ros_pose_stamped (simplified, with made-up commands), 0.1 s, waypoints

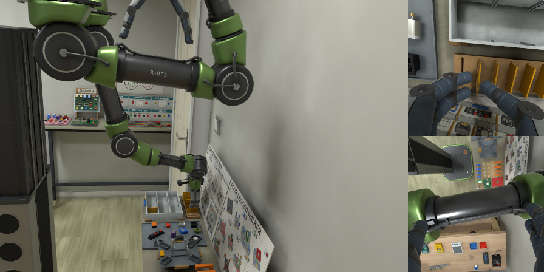R 273 -203 1619, 0 0 -100, 100 0 0, 126, tips 0 -75 146, 12 74 147, -12 74 147. L 496 361 859, 0 0 -100, 0 100 0, 11, tips 0 14 146, 12 -13 146, -12 -13 146. Base. Camera 235 -981 1625, 20 93 -30, 98 -18 8
right_pose: {position: {x: 0.2733, y: -0.2026, z: 1.6189}, orientation: {x: -0.707, y: -0.707, z: 0.001, w: 0.000}}
right_gripper: {position: 0.1261}
right_thumb: {thumb_x: 0.0000, thumb_y: -0.0748, thumb_z: 0.1456}
right_index: {index_x: 0.0115, index_y: 0.0736, index_z: 0.1467}
right_middle: {middle_x: -0.0115, middle_y: 0.0736, middle_z: 0.1467}
left_pose: {position: {x: 0.4962, y: 0.3606, z: 0.8592}, orientation: {x: 0.000, y: 1.000, z: 0.000, w: 0.002}}
left_gripper: {position: 0.0107}
left_thumb: {thumb_x: 0.0000, thumb_y: 0.0144, thumb_z: 0.1455}
left_index: {index_x: 0.0115, index_y: -0.0134, index_z: 0.1462}
left_middle: {middle_x: -0.0115, middle_y: -0.0134, middle_z: 0.1462}
base: {forward: 0.0000, left: 0.0000, turn_left: 0.000}

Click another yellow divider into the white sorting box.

right_pose: {position: {x: 0.2738, y: -0.2032, z: 1.6186}, orientation: {x: -0.707, y: -0.707, z: 0.000, w: 0.000}}
left_pose: {position: {x: 0.4948, y: 0.3627, z: 0.8361}, orientation: {x: 0.000, y: 1.000, z: -0.003, w: 0.001}}
left_gripper: {position: 0.0110}
left_thumb: {thumb_x: 0.0000, thumb_y: 0.0146, thumb_z: 0.1456}
left_index: {index_x: 0.0115, index_y: -0.0135, index_z: 0.1461}
left_middle: {middle_x: -0.0115, middle_y: -0.0136, middle_z: 0.1462}
base: {forward: -0.0002, left: 0.0006, turn_left: 0.001}
